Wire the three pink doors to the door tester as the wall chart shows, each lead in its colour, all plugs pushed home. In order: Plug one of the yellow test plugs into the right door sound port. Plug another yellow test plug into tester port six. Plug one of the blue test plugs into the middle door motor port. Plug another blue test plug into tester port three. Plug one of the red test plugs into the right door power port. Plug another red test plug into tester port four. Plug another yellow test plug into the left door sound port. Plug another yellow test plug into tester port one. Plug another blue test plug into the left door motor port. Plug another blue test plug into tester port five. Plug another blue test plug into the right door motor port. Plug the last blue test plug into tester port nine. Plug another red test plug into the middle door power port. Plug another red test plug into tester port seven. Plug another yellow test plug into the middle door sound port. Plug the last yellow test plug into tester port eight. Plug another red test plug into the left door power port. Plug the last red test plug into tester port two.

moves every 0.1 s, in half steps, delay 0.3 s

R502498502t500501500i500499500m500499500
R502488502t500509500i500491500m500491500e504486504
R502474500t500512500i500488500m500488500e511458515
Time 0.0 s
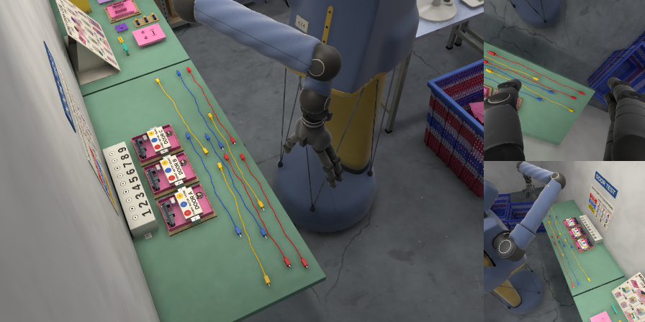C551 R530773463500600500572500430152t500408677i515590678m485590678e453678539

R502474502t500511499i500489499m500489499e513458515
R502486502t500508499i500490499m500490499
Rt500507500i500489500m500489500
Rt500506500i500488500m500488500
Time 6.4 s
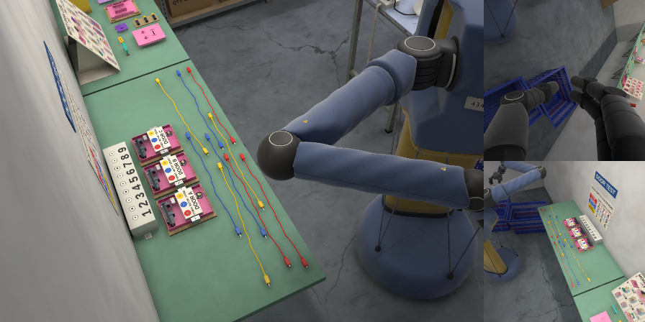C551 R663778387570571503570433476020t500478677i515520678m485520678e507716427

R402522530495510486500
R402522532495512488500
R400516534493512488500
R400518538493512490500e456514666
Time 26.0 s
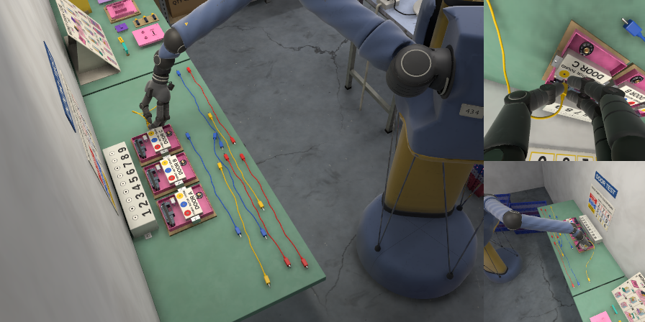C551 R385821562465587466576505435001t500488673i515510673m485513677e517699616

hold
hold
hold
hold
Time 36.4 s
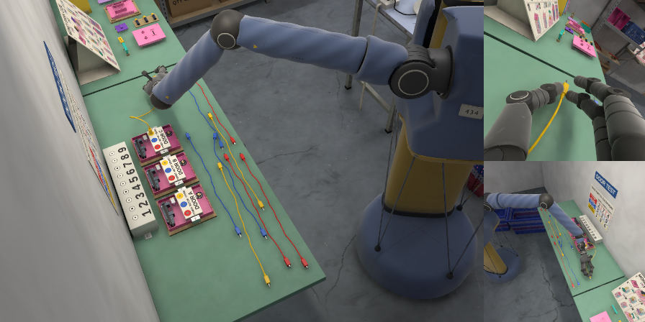C551 R378827635472547584581464547010t500488675i515526678m485513676e478706549

R493446413459530516500
R493450411457530515500
R493454409459530516500e510496527
R494460407459530516500
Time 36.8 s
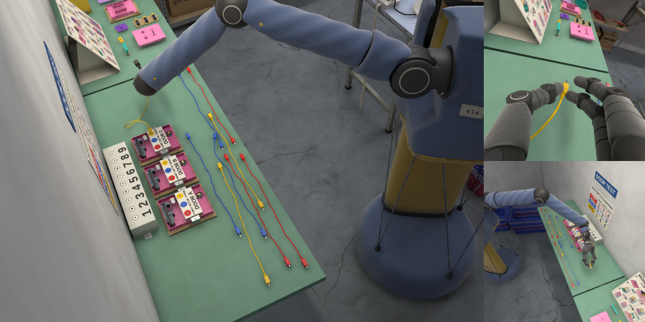C551 R376814617481566573592486536010t500488675i515526678m485513676e484693555

R494464407459530516500
R496468406457530515500
R496470404457530515500
R496474404459530516500
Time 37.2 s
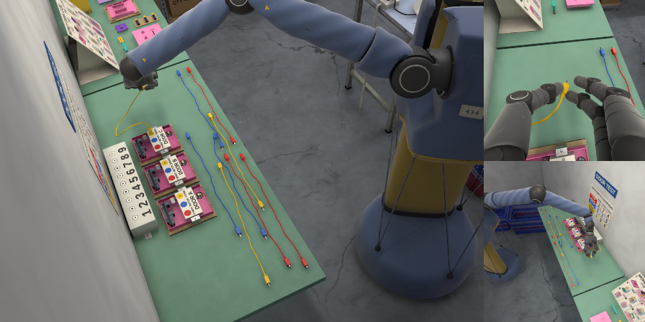C551 R374806597486583554598506517010t500488675i515526678m485513676e488688562

R496478402459530516500
R496482402457530515500
R496484402457528515500e507536551
R496488400457528515500e507544555
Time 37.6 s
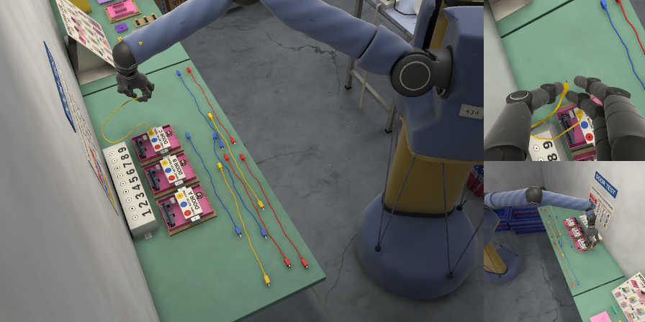C551 R373801576484594531598519491010t500488675i515526678m485513676e492687570

R496490398457530517500e507546555
R496494400459530516500e507552553
R496498400459528516500e505562550
R494502393461526516500e501566542
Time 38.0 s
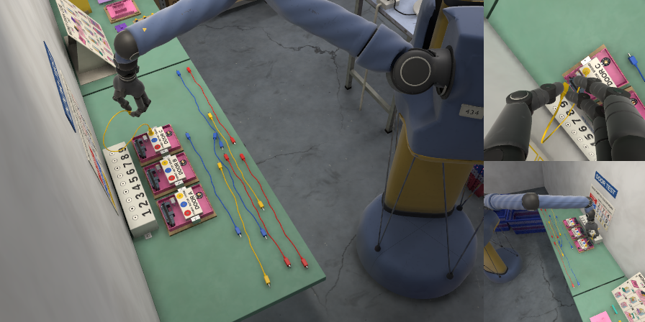C551 R372799554477597506590524464010t500488675i515526678m485513676e496692584

R493506387465524514500e494568528
R489514381475514511500
R485524379488506505500
R483542391
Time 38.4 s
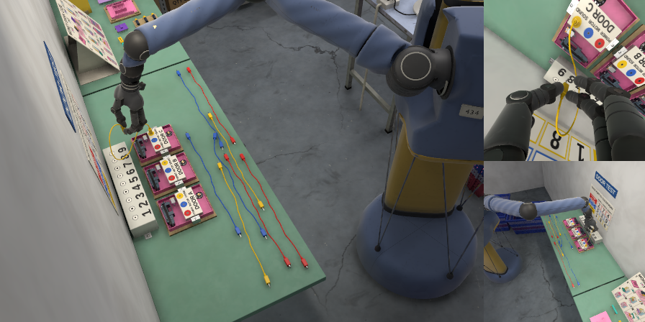C551 R370799532465593486578520441010t500488675i515526678m485513676e497703594

R481556411
R487556447
R493544480
R498522498
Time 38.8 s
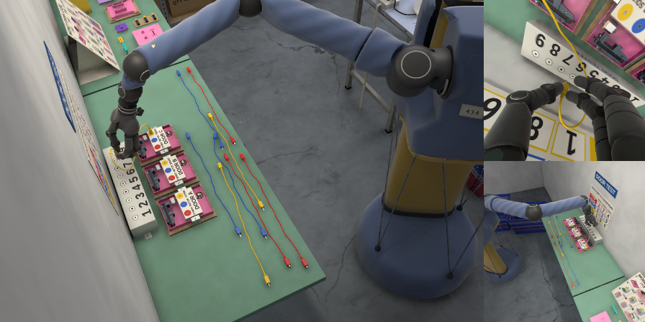C551 R366808509463591482576518438010t500488675i515526678m485513676e489711583

hold
R504496502
hold
hold
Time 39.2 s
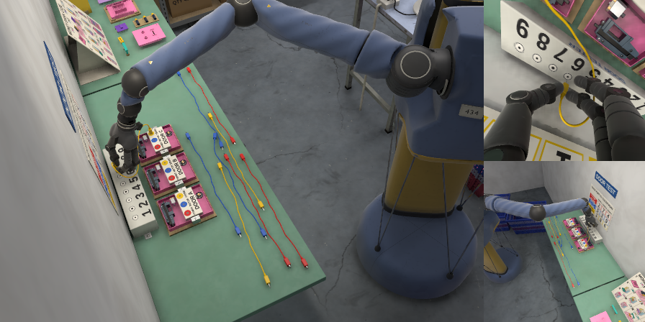C551 R364815506463591482576518438010t500488675i515526678m485513676e487713581

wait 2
Ri500493501
Ri500485495
Ri500485495
Ri500485494
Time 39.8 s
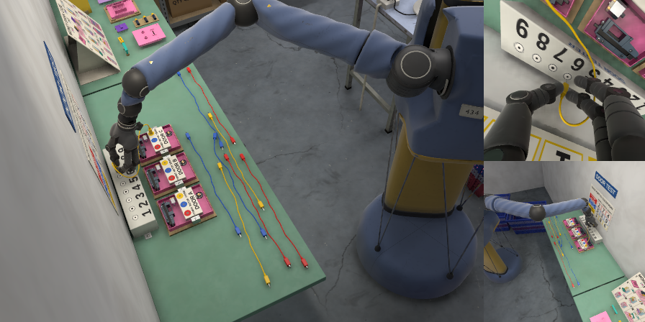C551 R364815506463591482576518438009t500488675i515526679m485513676e487713581

Ri500486493
Ri500487494
Ri500489495
hold
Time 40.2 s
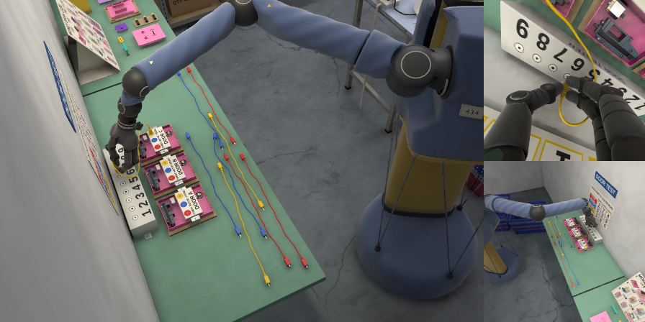C551 R364815506463591482576518438000t500488675i515507672m485513676e487713581

hold
R502502500500500498500
R504506502
R504508502
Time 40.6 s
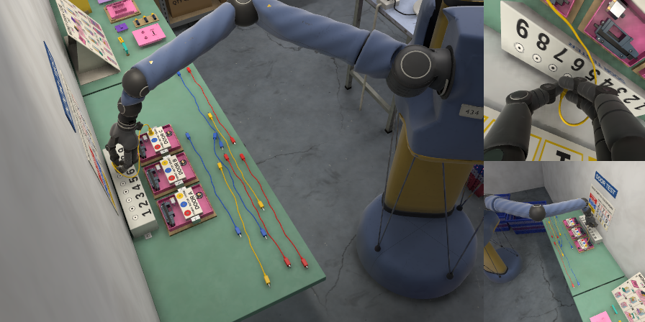C551 R364815506463591482576518438000t500487675i515499669m485513676e487713581

R502506502
R500504500
R500504498
R500504498
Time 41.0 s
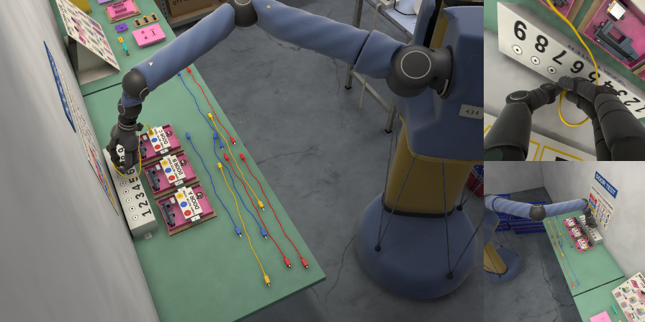C551 R364817506464591482576518438000t500487675i515499669m485513676e487714580

R500504498
R500506498e489520485
R500508500
R502506500
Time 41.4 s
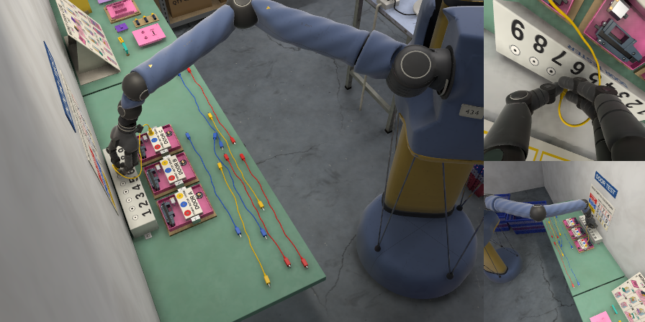C551 R364819506464591482576518438000t500487675i515499669m485513676e486714580

hold
hold
hold
R500506498
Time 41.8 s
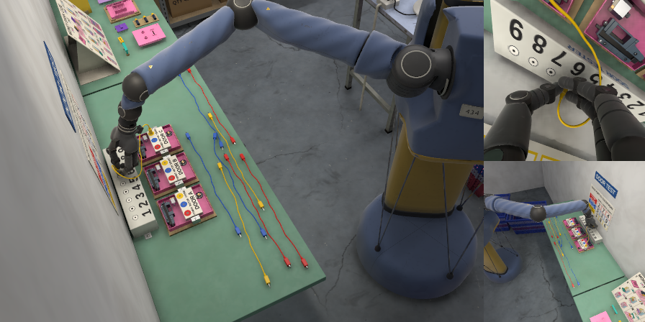C551 R364819506464591482576518438000t500487675i515499669m485512676e486716580

R500510498
R502512498
R502512498
R500514498500500498500
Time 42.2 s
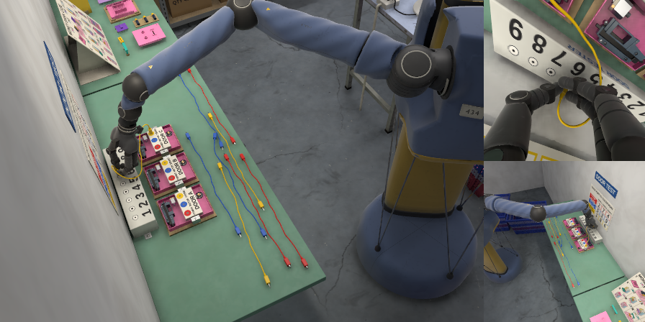C551 R364820506464591481576518438000t500487675i515499669m485512676e486716579

R500518498
R500520498
R500522498
R500516498
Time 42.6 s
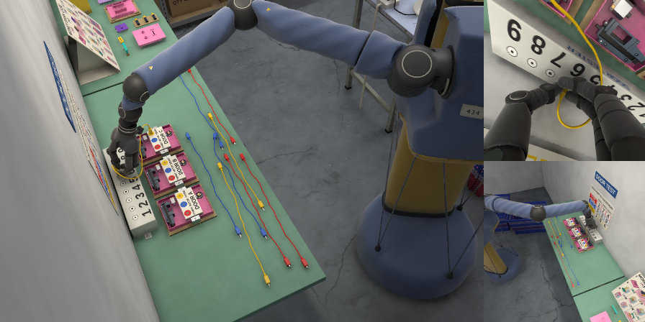C551 R364821506464591481576517438000t500487675i515498669m485511675e486716579

R502510500
hold
hold
hold
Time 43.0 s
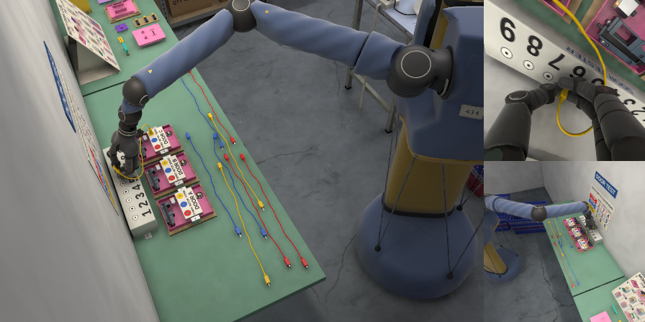C551 R363824506464591481576517438000t500486675i515498668m485511675e485717579

R504500500t500508497i500499499m500488495
R504496500t500502499i500499500m500497499
R502486500502500498500t500499500i500501500m500501500
R502474500t500499500i500502500m500501500
